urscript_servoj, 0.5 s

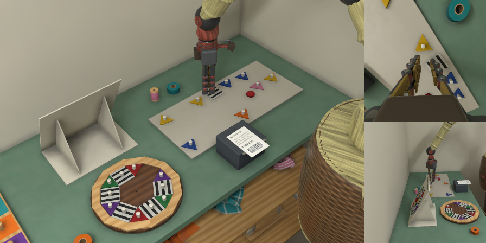R joints 17 42 31 73 1 34 -58, 650 -184 73, 0 1 -100, 64 -76 -1, 24. Torso joints 369. Camera -23 866 1066, 44 -58 -68, -82 -57 -5
servoj([0.2942, 0.7328, 0.5324, 1.2812, 0.0190, 0.5924, -1.0104])
rq_move(209)
set_torso([0.369])

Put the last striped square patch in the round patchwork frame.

servoj([0.3485, 0.7932, 0.5082, 1.2157, 0.0072, 0.6170, -1.0199])
